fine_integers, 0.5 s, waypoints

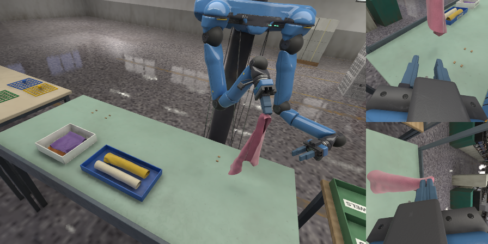R 524 -5 470, 81 11 -58, 59 -12 80, 2. L 499 244 226, 31 -90 -29, -93 -23 -27, 35. Base. Camera 1141 -347 824, -81 1 -58, -4 100 8
52421,-465,47032,17522,16444,10014,195,49912,24426,22568,15629,-14969,14237,3452,0,0,0

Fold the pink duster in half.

51983,-80,47705,16841,16792,9961,31,49727,24070,22307,15039,-14948,14392,3452,-2,-21,4
